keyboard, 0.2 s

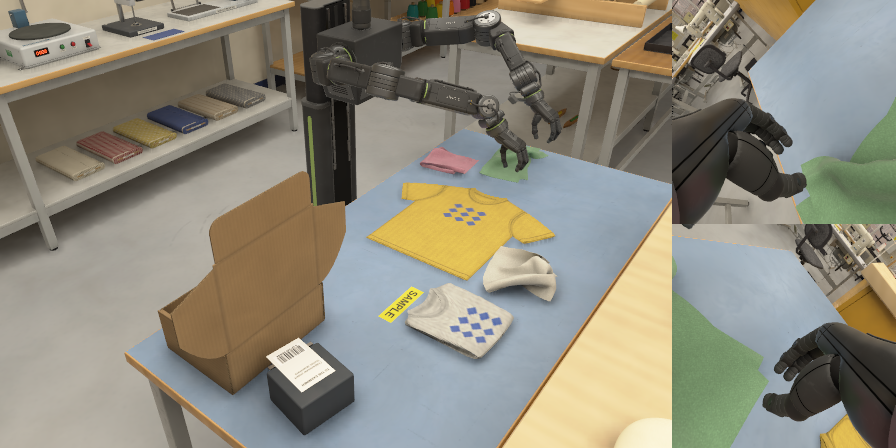R 492 831 1565, 0 100 0, 92 0 -39, 23, tips 13 21 105, 18 57 105, 3 57 105, -10 58 102, -23 59 92. L 627 817 1719, 0 100 0, -76 0 65, 30, tips 12 -18 104, 17 -60 105, 4 -61 105, -10 -61 102, -23 -63 92. Base. Camera 882, -2 55 84, 100 4 0

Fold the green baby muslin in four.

R> d1 f5 x6 thumb 0 6 -1 index 0 -2 0 middle 0 -1 0 ring 0 -2 0 little 0 -2 0 L> f7 e1 x7 thumb 0 -4 0 index 0 4 0 middle 0 5 0 ring 0 5 0 little 0 4 0
